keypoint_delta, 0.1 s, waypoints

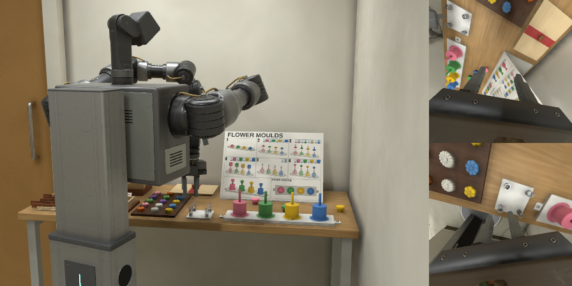R -91 482 1705, 0 100 0, 95 0 33, 31. L -39 322 1921, 25 97 1, -5 0 100, 63. Base. Camera 574, 0 17 99, 100 1 0

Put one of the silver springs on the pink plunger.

R498521500502500501502499501 L501500499499499501499500501 B500500500
